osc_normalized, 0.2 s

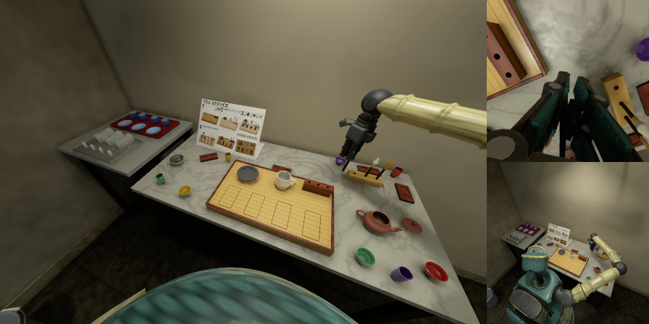R 806 -185 204, 1 -1 -100, 76 -65 1, 9. Base. Camera 128 31 654, 69 28 -67, 38 -93 0

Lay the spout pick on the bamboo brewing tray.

[-0.235, 0.220, 0.017, -0.001, 0.001, -0.054, 1.00, 0.000, 0.000, 0.000]
